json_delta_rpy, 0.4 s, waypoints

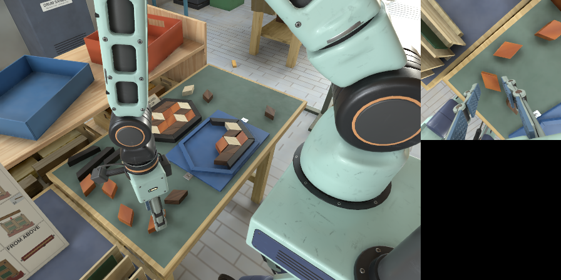R 333 164 763, -1 1 -100, 92 -40 -1, 50. Base. Camera 28 350 1343, 43 -56 -71, -79 -61 0

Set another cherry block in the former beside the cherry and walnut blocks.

{"arm": {"position": {"x": 0.9, "y": 0.3, "z": -15.0}, "rotation": {"roll": 0.0, "pitch": -0.1, "yaw": 0.2}}}
